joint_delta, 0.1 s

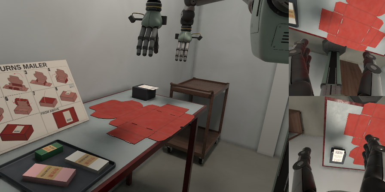R joints -23 115 15 111 -72 18 32, 427 -472 285, 0 0 -100, 0 100 0, 126, tips 0 -75 145, 23 74 147, 0 74 147, -23 74 147. L joints 124 6 -112 98 -67 31 -89, 486 -17 342, 0 0 -100, 0 -100 0, 126, tips 0 76 145, 23 -74 147, 0 -74 147, -23 -74 147. Torso joints 818. Base. Camera 223 826 407, 30 -91 -28, -94 -33 6

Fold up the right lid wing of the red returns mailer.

R504498499502498500500500 L501500501502499500501500 B534489444
